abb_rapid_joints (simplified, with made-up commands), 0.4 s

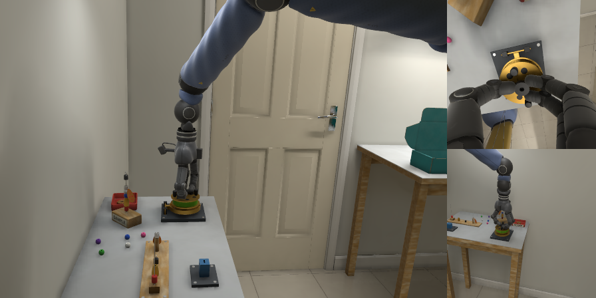R joints 101 10 122 88 56 11 -68, 666 -731 65, 0 0 -100, -51 -86 0, 14, tips 0 -21 158, 15 15 159, -15 16 160. Torso joints 815. Base. Camera 1007 336 505, -39 -89 -25, -92 39 5
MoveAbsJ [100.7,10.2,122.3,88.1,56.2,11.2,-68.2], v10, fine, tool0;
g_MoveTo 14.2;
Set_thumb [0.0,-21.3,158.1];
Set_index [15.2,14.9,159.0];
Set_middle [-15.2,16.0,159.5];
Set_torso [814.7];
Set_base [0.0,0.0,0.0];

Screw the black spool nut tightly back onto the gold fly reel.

MoveAbsJ [106.6,14.1,130.3,89.8,45.7,15.7,-25.9], v80, fine, tool0;
g_MoveTo 0.4;
Set_thumb [0.0,-17.0,156.6];
Set_index [15.2,13.0,158.0];
Set_middle [-15.2,13.0,158.8];
